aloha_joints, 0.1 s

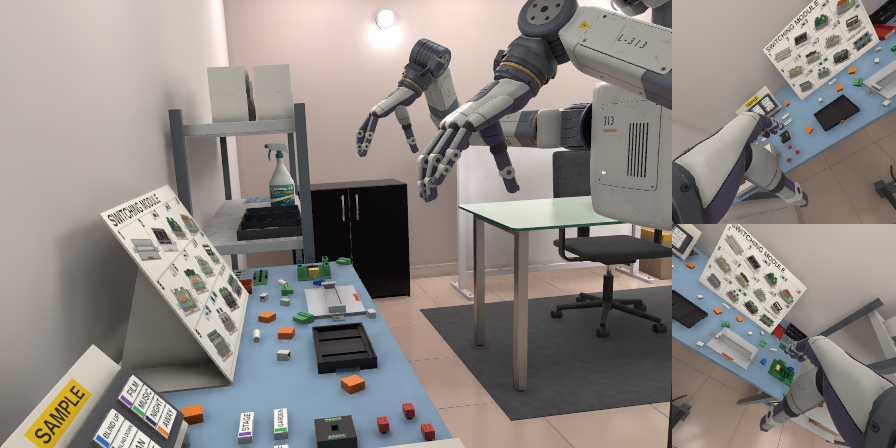R joints 90 57 -58 115 -107 98 -128, 522 -247 312, 0 0 -100, 100 0 0, 96, tips 15 -12 123, 21 106 124, 4 106 125, -13 107 122, -28 104 102. L joints 83 55 -56 119 67 -98 55, 520 228 272, 0 0 -100, -100 0 0, 96, tips 15 12 123, 21 -106 124, 4 -106 125, -13 -107 122, -28 -104 102. Torso joints 635. Base. Camera 768 862 351, -10 -98 -18, -99 12 -6
[1.447, 0.957, -0.977, 2.074, 1.172, -1.704, 0.962, 1.00, 0.015, 0.012, 0.123, 0.021, -0.106, 0.124, 0.004, -0.106, 0.125, -0.013, -0.107, 0.122, -0.028, -0.104, 0.102, 1.576, 0.987, -1.012, 2.006, -1.876, 1.712, -2.242, 1.00, 0.015, -0.012, 0.123, 0.021, 0.106, 0.124, 0.004, 0.106, 0.125, -0.013, 0.107, 0.122, -0.028, 0.104, 0.102, 0.635, 0.000, 0.000, 0.000]

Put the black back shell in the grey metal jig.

[1.447, 0.957, -0.977, 2.074, 1.172, -1.704, 0.962, 1.00, 0.015, 0.012, 0.123, 0.021, -0.106, 0.124, 0.004, -0.104, 0.125, -0.013, -0.107, 0.122, -0.028, -0.104, 0.102, 1.576, 0.987, -1.012, 2.006, -1.876, 1.712, -2.242, 1.00, 0.015, -0.012, 0.123, 0.021, 0.106, 0.124, 0.004, 0.106, 0.125, -0.013, 0.107, 0.122, -0.028, 0.104, 0.102, 0.635, 0.000, 0.000, 0.000]
